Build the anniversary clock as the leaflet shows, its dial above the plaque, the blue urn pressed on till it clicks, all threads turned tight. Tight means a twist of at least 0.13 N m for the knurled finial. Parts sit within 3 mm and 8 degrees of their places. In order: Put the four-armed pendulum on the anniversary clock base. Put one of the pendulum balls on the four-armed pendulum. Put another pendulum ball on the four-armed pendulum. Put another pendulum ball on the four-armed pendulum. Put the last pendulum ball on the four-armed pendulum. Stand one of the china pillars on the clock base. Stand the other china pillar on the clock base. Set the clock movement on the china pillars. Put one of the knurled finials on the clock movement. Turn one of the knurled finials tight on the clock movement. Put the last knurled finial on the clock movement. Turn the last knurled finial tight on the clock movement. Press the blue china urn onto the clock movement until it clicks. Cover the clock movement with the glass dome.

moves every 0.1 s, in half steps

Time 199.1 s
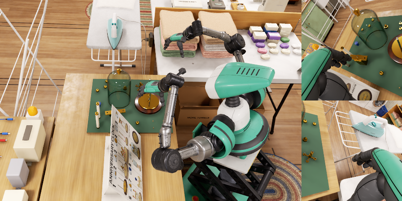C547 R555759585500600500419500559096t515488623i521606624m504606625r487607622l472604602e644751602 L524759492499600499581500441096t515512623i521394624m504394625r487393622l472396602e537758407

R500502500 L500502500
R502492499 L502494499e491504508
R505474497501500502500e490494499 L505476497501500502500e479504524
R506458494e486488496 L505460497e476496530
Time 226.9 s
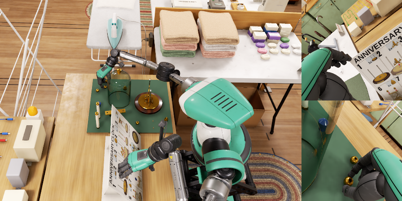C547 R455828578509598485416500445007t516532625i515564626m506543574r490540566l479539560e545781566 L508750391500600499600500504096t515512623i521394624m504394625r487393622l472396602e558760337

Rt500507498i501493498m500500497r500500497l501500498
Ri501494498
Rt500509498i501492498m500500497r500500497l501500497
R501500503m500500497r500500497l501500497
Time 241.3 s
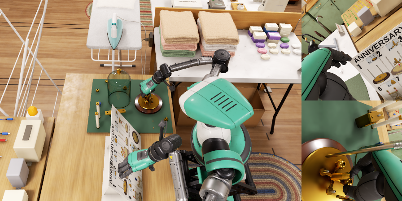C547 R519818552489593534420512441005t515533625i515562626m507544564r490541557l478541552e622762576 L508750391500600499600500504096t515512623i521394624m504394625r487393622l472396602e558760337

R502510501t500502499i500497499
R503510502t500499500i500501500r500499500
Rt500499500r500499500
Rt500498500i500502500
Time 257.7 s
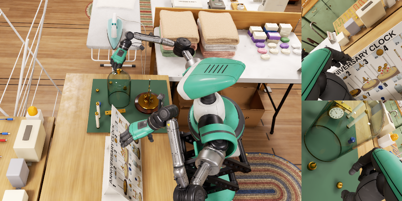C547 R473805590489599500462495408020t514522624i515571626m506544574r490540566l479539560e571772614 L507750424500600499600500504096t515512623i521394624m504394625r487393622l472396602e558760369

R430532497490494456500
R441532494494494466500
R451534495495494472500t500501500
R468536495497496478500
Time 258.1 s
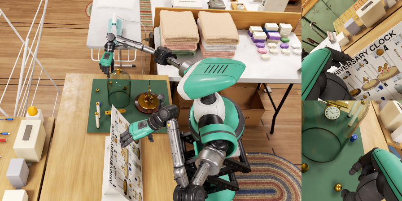C547 R462812588515599493465498406019t515524624i515571626m506544574r490540566l479539560e541777598 L507750424500600499600500504096t515512623i521394624m504394625r487393622l472396602e558760369

R486538497498498487500
R496526501501500494500
R499510503502500499500
hold
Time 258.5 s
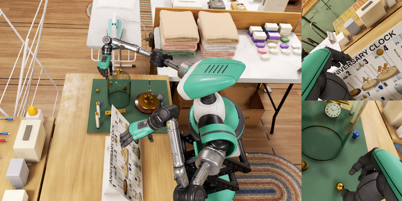C547 R461816588520598492466500406019t515524624i515571626m506544574r490540566l479539560e535777591 L507750424500600499600500504096t515512623i521394624m504394625r487393622l472396602e558760369

hold
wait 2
R500502500
R497502499
Rt500501500
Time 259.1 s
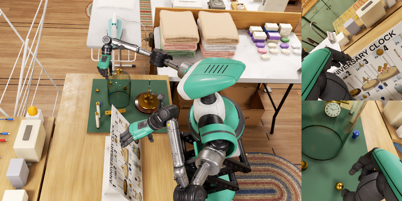C547 R461816588519598493466500406019t515524624i515571626m506544574r490540566l479539560e535777591 L507750424500600499600500504096t515512623i521394624m504394625r487393622l472396602e558760369

hold
hold
R503524501
R507546500501500502500
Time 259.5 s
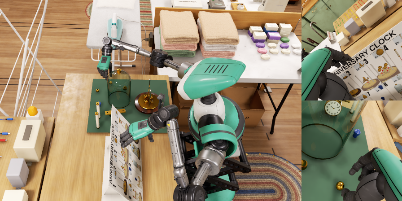C547 R461820588519598493466500406018t515525624i515571626m506544574r490540566l479539560e535777591 L507750424500600499600500504096t515512623i521394624m504394625r487393622l472396602e558760369

R509552499
R509546499e516516513
R506536498e511508509
R503524498e505506504
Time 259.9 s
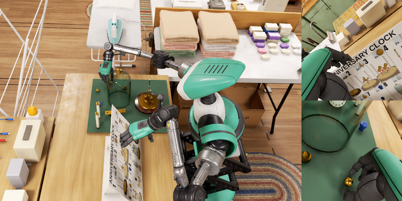C547 R463828588519598493466500406018t515525624i515571626m506544574r490540566l479539560e538781594 L507750424500600499600500504096t515512623i521394624m504394625r487393622l472396602e558760370

hold
R501506502
Ri500500499
hold
Ri500499499
R501500502
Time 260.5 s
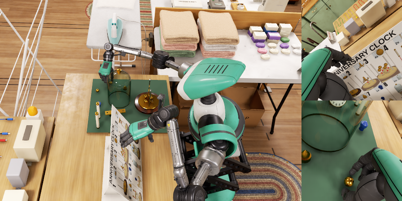C547 R463828588519598493466500406017t515525624i515570625m506544574r490540566l479539560e538782594 L507750424500600499600500504096t515512623i521394624m504394625r487393622l472396602e558760370

R501496502t500504499i500496499m500500498r500500499l500500499
R501496502t501506499i501494499m500500497r500500497l500500497
R501500502m500500497l501500497
Rt500498501i500502501m500500502r500500501l500500501
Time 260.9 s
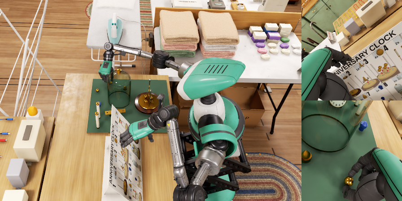C547 R463828588519598493466500406009t516530623i516565624m507544571r490540563l479539557e538782594 L507750424500600499600500504096t515512623i521394624m504394625r487393622l472396602e558760370

Rt499500501i499500501
hold
Rt500503500i500497500
Rt500504500i500496500
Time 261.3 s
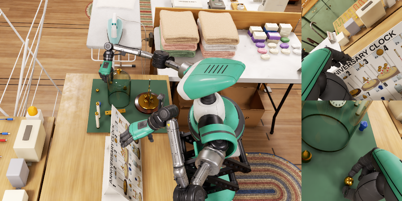C547 R463828588519598493466500406010t515530624i515566625m507544574r490540566l478539559e538782594 L507750424500600499600500504096t515512623i521394624m504394625r487393622l472396602e558760370

Rt500504500i500496500
Ri500496500
Rt500499500i500498500
Rt501504499i501494499m500500498r500500499l501500499
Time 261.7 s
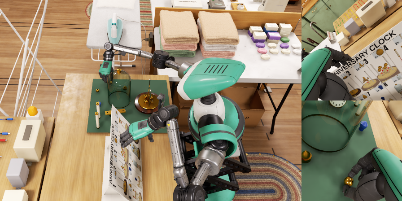C547 R463828588519598493466500406007t515531624i515564626m507544575r490540566l478539559e538782594 L507750424500600499600500504096t515512623i521394624m504394625r487393622l472396602e558760370

Rt501506498i501493498m500500497r500500497l501500497
Rt501508498i501492498
Rm500500497r500500497
Rt500508498m500500497r500500497l500500498
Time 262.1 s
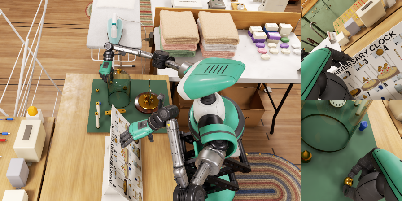C547 R463828588519598493466500406006t515532624i515562626m507544571r490540562l479539557e538782594 L507750424500600499600500504096t515512623i521394624m504394625r487393622l472396602e558760370

R500500500m500500497l500500498
R503484501m500500497r500500497l500501498
R509466503499500503500
R531456510502498506500m500500497r500501498l500501498
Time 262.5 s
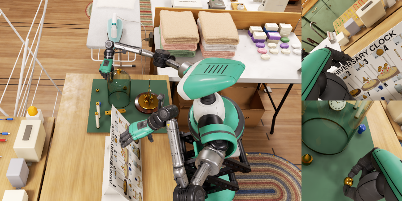C547 R464823588517598493466500406006t515532624i515562626m507544568r490540559l479540554e540781596 L507750424500600499600500504096t515512623i521394624m504394625r487393622l472396602e558760370

R557456517504496509500
R580456518505494514500
R594456513504492517500m500501498r499501499l500501499
R600454505505490521500
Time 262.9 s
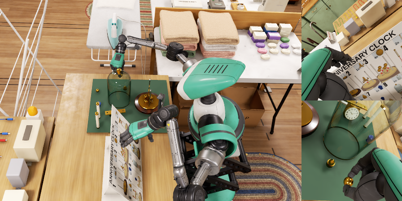C547 R481813592506600498471500404006t515533624i515562626m507545565r490541558l478541553e560778610 L507750424500600499600500504096t515512623i521394624m504394625r487393622l472396602e558760370

R601454496504490524500
R603454488504488524500
R601456482504488524500e634416508
R596460474502488525500e625428492
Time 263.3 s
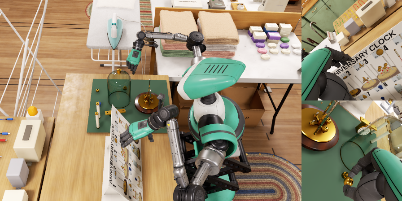C547 R502803589487599502479500402006t515533624i515562626m507545564r490542558l478541552e589761616 L507750424500600499600500504096t515512623i521394624m504394625r487393622l472396602e558760370

R588464469502488525500
R570474472501490519500
R549482479500494514500
R525492490
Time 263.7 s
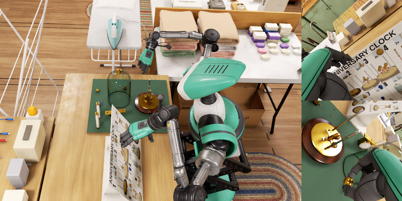C547 R515798584474596503485499401006t515533624i515562626m507545564r490542558l478541552e610752612 L507750424500600499600500504096t515512623i521394624m504394625r487393622l472396602e558760369

R508500497
hold
hold
hold
R501500502 B500501500
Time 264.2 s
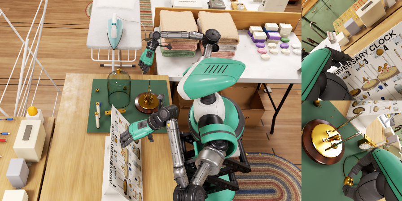C547 R515798584474597503485499401006t515533624i515562626m507545564r490542558l478541552e611752611 L507750424500600499600500504096t515512623i521394624m504394625r487393622l472396602e558760369

R502500506 B500502500
R501500509 B500504500
R501502512 B500506500
R500502514 B501508500
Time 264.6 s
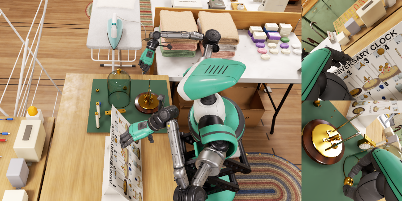C547 R516798584474597502485498401006t515533624i515562626m507545564r490542558l478541552e611752610 L507750422500600499600500504096t515512623i521394624m504394625r487393622l472396602e558760368

R501502516 B501509500
R501502519 B501510500
R501502523 B501511500
R502500525 B501513500
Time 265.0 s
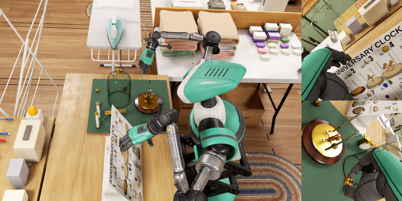C547 R515798584474597502485498401006t515533624i515562626m507545564r490542558l478541552e611753605 L507750418500600499600500504096t515512623i521394624m504394625r487393622l472396602e557760364

R501500526 B501514500
R500502529 B501515500
R501502530 B501515500
R503502532 B501516500
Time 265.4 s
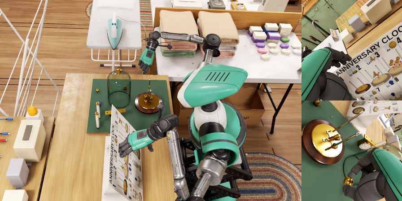C547 R515798584474597502485498401006t515533624i515562626m507545564r490542558l478541552e610753599 L507750411500600499600500504096t515512623i521394624m504394625r487393622l472396602e557760357

R503502532 B501516500
R503502532 B501516500
R500502532 B501516500
R500502532 B501516500
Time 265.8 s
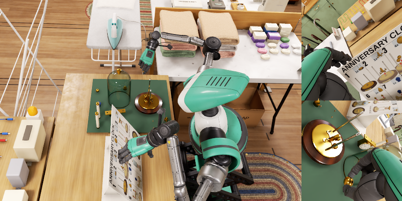C547 R515798584474597502485498401006t515533624i515562626m507545564r490542558l478541552e609754593 L507750404500600499600500504096t515512623i521394624m504394625r487393622l472396602e557760350

R501502530 B501516500
R503500529 B501515500
R503500529 B501515500
R502502528 B501514500
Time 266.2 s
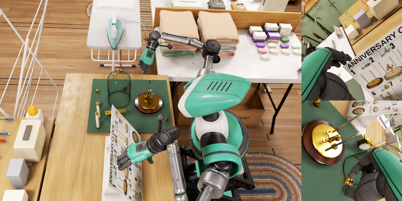C547 R516798584474597502485498401006t515533624i515562626m507545564r490542558l478541552e608754586 L507750398500600499600500504096t515512623i521394624m504394625r487393622l472396602e557760343

R500504524 B501512500
R500502522 B501511500
R502502521 B501510500
R501502516 B500508500
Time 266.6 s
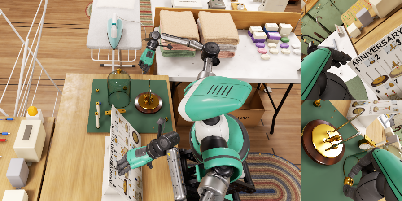C547 R515798584474597502485498401006t515533624i515562626m507545564r490542558l478541552e606755582 L506750393500600499600500504096t515512623i521394624m504394625r487393622l472396602e557760338

R499502513 B500506500
R501502512 B500505500
R501502509 B501504499
hold
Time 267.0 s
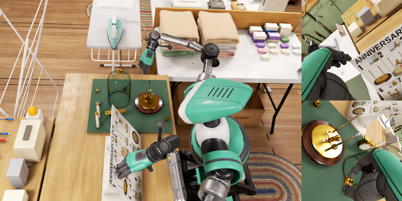C547 R515798583474597502485498401006t515533624i515562626m507545564r490542558l478541552e605755579 L506750390500600499600500504096t515512623i521394624m504394625r487393622l472396602e557760336

R502502503
hold
hold
hold
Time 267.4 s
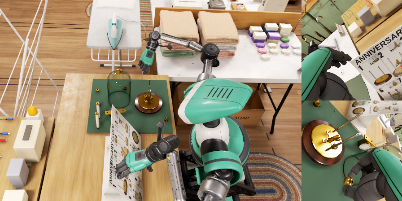C547 R515798584474597503485499401006t515533624i515562626m507545564r490542558l478541552e606755579 L506750390500600499600500504096t515512623i521394624m504394625r487393622l472396602e556760336

hold
Rt502507498r500501499
hold
hold
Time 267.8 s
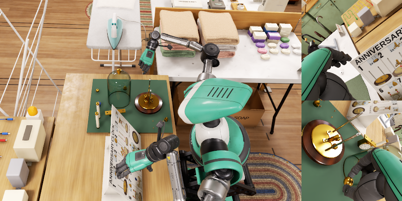C547 R515798584474597503485499401006t516533624i515562626m507545564r490542557l478541552e606755580 L506750390500600499600500504096t515512623i521394624m504394625r487393622l472396602e556760336

R506502501
R520496491502498506500
R540492477502494513500
R561490458501492519500
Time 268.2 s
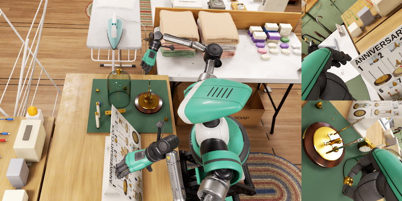C547 R519797581470595503487499401006t516533624i515562626m507545564r490542557l478541552e612754577 L506750390500600499600500504096t515512623i521394624m504394625r487393622l472396602e556760336

R571490442501490523500t499507499
R571498427501488526500e603520449
R562512417498488526500e594558450
R546532411499490523500e577572453
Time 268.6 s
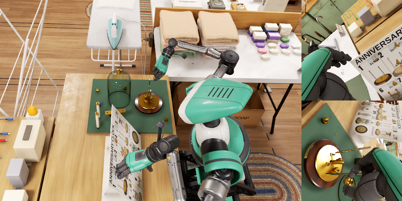C547 R532795568454589502493499400006t515532625i515562626m507545564r490542557l478541552e633758567 L506750390500600499600500504096t515512623i521394624m504394625r487393622l472396602e556760336

R530548412499490523500
R510558418499490520500
R498564429499492516500
R488556450498494511500
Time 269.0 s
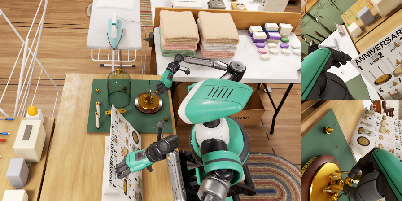C547 R535807547440580498501498400006t515533625i515562626m507545564r490542557l478541552e642768559 L506750390500600499600500504096t515512623i521394624m504394625r487393622l472396602e556760336

R486542473498496508500
R492524488
hold
R501502502
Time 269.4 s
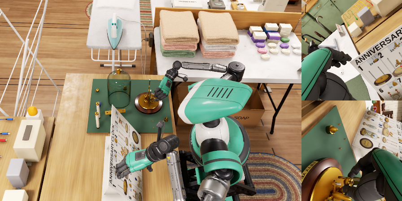C547 R533812543437578496503498400006t515533625i515562626m507545564r490542557l478541552e642769560 L506750390500600499600500504096t515512623i521394624m504394625r487393622l472396602e556760336

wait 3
R502502503
hold
R502502503
hold
hold
R489512502
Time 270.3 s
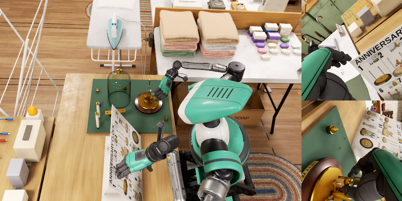C547 R533812544437578496503498400006t515533625i515562626m507545564r490542557l478541552e642769560 L506750390500600499600500504096t515512623i521394624m504394625r487393622l472396602e556760336

R478520503
R482516502
hold
hold
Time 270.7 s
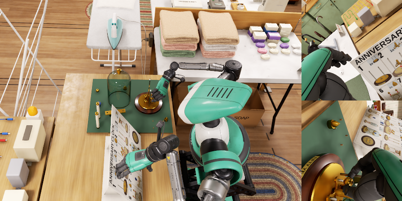C547 R530815544437578496503497400006t515533625i515562626m507545564r490542557l478541552e639769563 L506750390500600499600500504096t515512623i521394624m504394625r487393622l472396602e556760336

hold
hold
hold
R501504502
R501506502
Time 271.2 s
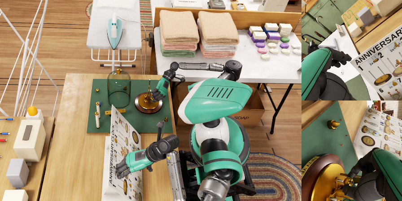C547 R530815544437578496503498400006t515533625i515562626m507545564r490542557l478541552e639769563 L506750390500600499600500504096t515512623i521394624m504394625r487393622l472396602e556760336

R501508502
R501510502
R501512502
R501512502
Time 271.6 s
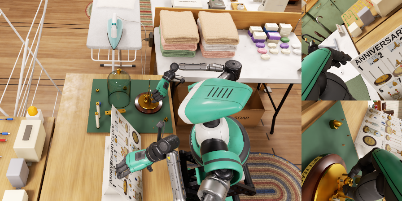C547 R530817544437578496503498400006t515533625i515562626m507545564r490542557l478541552e639769563 L506750390500600499600500504096t515512623i521394624m504394625r487393622l472396602e556760336

R501510502
hold
hold
hold
R502506503
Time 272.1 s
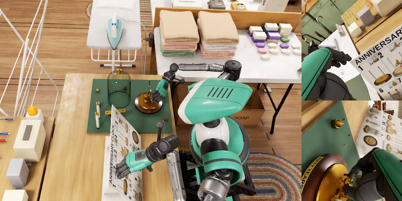C547 R530817544437578496503498400006t515533625i515562626m507545564r490542557l478541552e638769563 L506750390500600499600500504096t515512623i521394624m504394625r487393622l472396602e556760336

R504508502t501506498i501495498
R503508501t500502499i500498499
R503508501t500499500i500501500
Rt500498500i500501500
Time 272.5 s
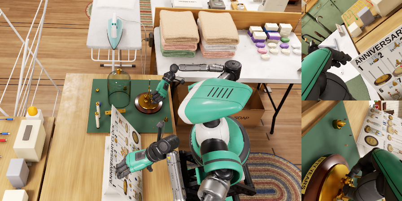C547 R530819544437578496503498400008t515532625i515563625m507545564r490542557l478541552e638769563 L506750390500600499600500504096t515512623i521394624m504394625r487393622l472396602e556760336

R502504503t500498500i500502500
Rt500498500i500502500
Rt500497500i500503500
R504500502i500501500m500500502r500500502l500500502
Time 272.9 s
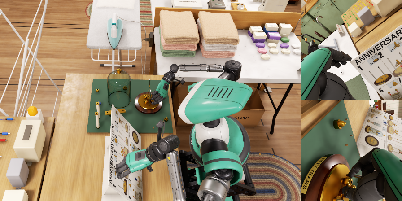C547 R530819544437578496503498400011t515529625i515566625m507545564r490542557l478541552e639769563 L506750390500600499600500504096t515512623i521394624m504394625r487393622l472396602e556760336

R519486506m500497504r500500504
R536472514t500497500i499502500m499499508l501498504
R539468529t500497500r500500504l500499503
R528470549499502498500i500502500m500501504r500497504l500500503e514460485
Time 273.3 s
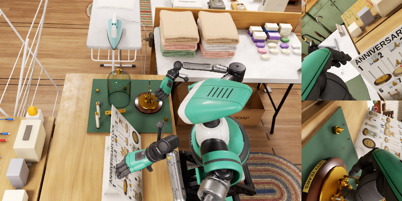C547 R536814547437578496503498400015t515526625i515568626m506543571r490542561l478540556e644769558 L506750390500600499600500504096t515512623i521394624m504394625r487393622l472396602e556760336

R509474574499502496500m500500502r500498504l500500502e488448511
R489478594501504494500m500500502r500499503e470470530
R473478603501504494500r500500502e454492543
R463476602501506494500l501500501e442494549
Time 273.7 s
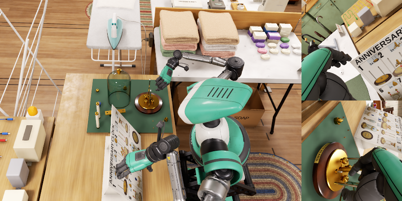C547 R535808563439579498501498400016t515525625i515569626m506543573r490540565l478540558e638762563 L506750390500600499600500504096t515512623i521394624m504394625r487393622l472396602e556760336

R453474598501506494500
R441472591501506494500
R431470583500508493500l500499501
R423470575502508492500
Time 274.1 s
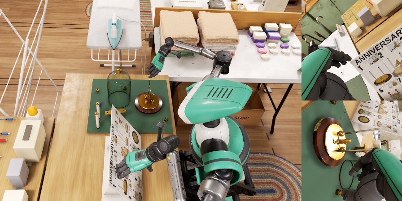C547 R524802583443582500497497400016t515525625i515569626m506544574r490540566l479540559e622762575 L506750390500600499600500504096t515512623i521394624m504394625r487393622l472396602e556760336

R413470564502508492500
R405472553503508493500
R397476537503510493500
R392478523502510492500
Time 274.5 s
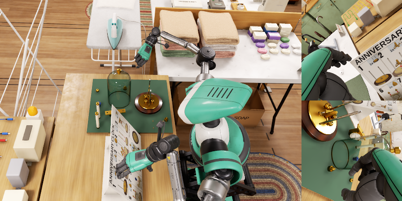C547 R502795596449586503490498400016t515525625i515569626m506544574r490540566l478539559e598763582 L506750390500600499600500504096t515512623i521394624m504394625r487393622l472396602e556760336

R390484505502508492500
R390490488502508492500
R392496472501508494500
R394502461501508494500
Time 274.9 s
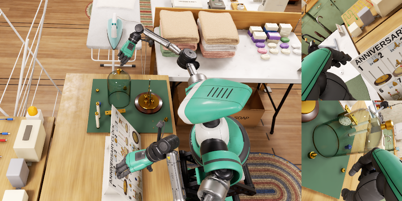C547 R481792595454589505486498401016t515525625i515569626m506544574r490540566l478539559e572768581 L506750390500600499600500504096t515512623i521394624m504394625r487393622l472396602e556760336

R400512449501508494500
R406520441501508494500
R413528433501506494500
R421534430502506496500
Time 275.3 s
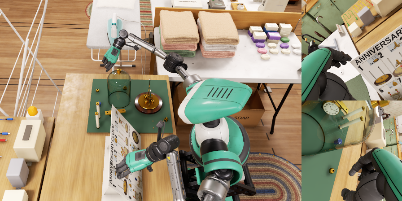C547 R458796581460591507480499402016t515525625i515569626m506544574r490540566l478539559e554771574 L506750390500600499600500504096t515512623i521394624m504394625r487393622l472396602e556760336

R436544435502506496500
R454554447e476512483
R476562468
R493564490
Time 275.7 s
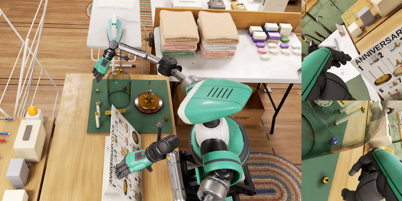C547 R448806570462592509478500403016t515525625i515569626m506544574r490540566l478539559e547774570 L506750390500600499600500504096t515512623i521394624m504394625r487393622l472396602e556760336

R501562502
R501552502
R503532501
hold
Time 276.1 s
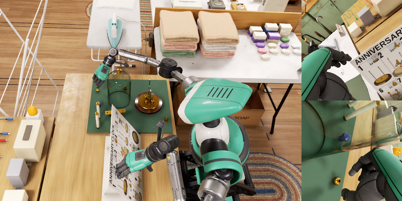C547 R447817570462592509478500403016t515525625i515569626m506544574r490540566l478539559e548777570 L506750390500600499600500504096t515512623i521394624m504394625r487393622l472396602e556760336

hold
hold
R495522496
R490542492
